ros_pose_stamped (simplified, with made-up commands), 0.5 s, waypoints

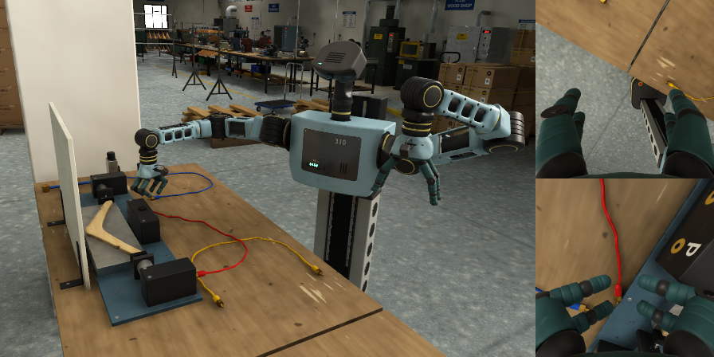R 309 -614 852, 0 1 -100, 100 1 0, 28, tips 19 -22 109, 19 22 109, -19 22 109, -19 -22 109. L 395 307 1121, 0 0 -100, 0 -100 0, 112, tips 19 66 131, 19 -66 131, -19 -66 131, -19 66 131. Base. Camera 1346 497 1466, -81 -48 -34, -52 85 4
right_pose: {position: {x: 0.3091, y: -0.6145, z: 0.8519}, orientation: {x: -0.705, y: -0.710, z: -0.006, w: 0.004}}
right_gripper: {position: 0.0279}
right_thumb: {thumb_x: 0.0186, thumb_y: -0.0221, thumb_z: 0.1091}
right_index: {index_x: 0.0186, index_y: 0.0220, index_z: 0.1090}
right_middle: {middle_x: -0.0186, middle_y: 0.0224, middle_z: 0.1090}
right_ring: {ring_x: -0.0186, ring_y: -0.0221, ring_z: 0.1090}
left_pose: {position: {x: 0.3946, y: 0.3067, z: 1.1214}, orientation: {x: 1.000, y: 0.000, z: 0.001, w: 0.001}}
left_gripper: {position: 0.1117}
left_thumb: {thumb_x: 0.0186, thumb_y: 0.0662, thumb_z: 0.1312}
left_index: {index_x: 0.0186, index_y: -0.0659, index_z: 0.1312}
left_middle: {middle_x: -0.0186, middle_y: -0.0659, middle_z: 0.1312}
left_ring: {ring_x: -0.0186, ring_y: 0.0659, ring_z: 0.1312}
base: {forward: 0.0000, left: 0.0000, turn_left: 0.000}

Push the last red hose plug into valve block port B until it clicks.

right_pose: {position: {x: 0.2954, y: -0.6390, z: 0.8241}, orientation: {x: -0.724, y: -0.690, z: 0.000, w: 0.001}}
right_gripper: {position: 0.0281}
right_thumb: {thumb_x: 0.0187, thumb_y: -0.0221, thumb_z: 0.1092}
right_index: {index_x: 0.0186, index_y: 0.0226, index_z: 0.1088}
right_middle: {middle_x: -0.0186, middle_y: 0.0227, middle_z: 0.1089}
right_ring: {ring_x: -0.0186, ring_y: -0.0219, ring_z: 0.1089}
left_pose: {position: {x: 0.3946, y: 0.3069, z: 1.1215}, orientation: {x: 1.000, y: 0.000, z: 0.001, w: 0.002}}
left_thumb: {thumb_x: 0.0186, thumb_y: 0.0654, thumb_z: 0.1314}
left_index: {index_x: 0.0186, index_y: -0.0655, index_z: 0.1313}
left_middle: {middle_x: -0.0186, middle_y: -0.0655, middle_z: 0.1313}
left_ring: {ring_x: -0.0186, ring_y: 0.0655, ring_z: 0.1312}
base: {forward: 0.0002, left: -0.0001, turn_left: 0.000}
